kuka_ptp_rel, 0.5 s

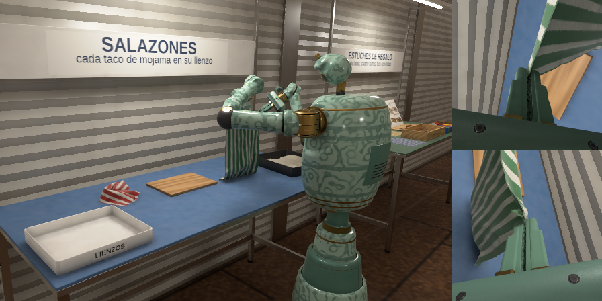R joints 56 -11 7 102 156 148 40, 557 -80 366, 45 71 -54, 77 0 64, 2. L joints 92 37 -63 113 98 -125 19, 545 166 380, 70 3 -71, -71 -2 -70, 2. Torso joints 403. Base. Camera -795 1474 643, 70 -67 -24, -69 -73 2

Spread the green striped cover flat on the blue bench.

R: PTP_REL {A1 -9.07, A2 2.30, A3 -3.25, A4 11.60, A5 -0.41, A6 6.00, A7 0.36}
R: GRIP(0.3)
L: PTP_REL {A1 1.28, A2 3.64, A3 -4.77, A4 8.67, A5 8.42, A6 -1.97, A7 9.58}
L: GRIP(0.0)
